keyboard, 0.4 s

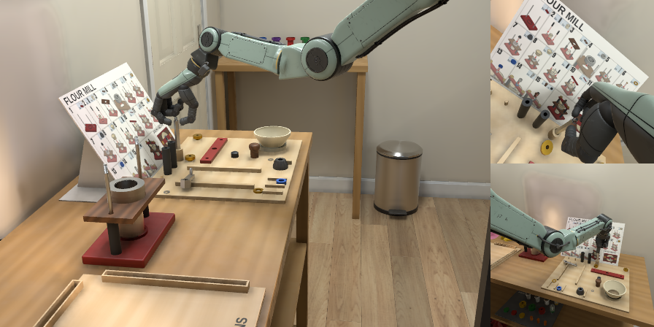R -210 469 1532, 1 100 -1, -98 1 18, 10, tips 22 36 129, 24 77 130, 8 52 90, -13 48 80. Base. Camera 582, -1 36 93, 100 3 0

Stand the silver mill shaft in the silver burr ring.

> f8
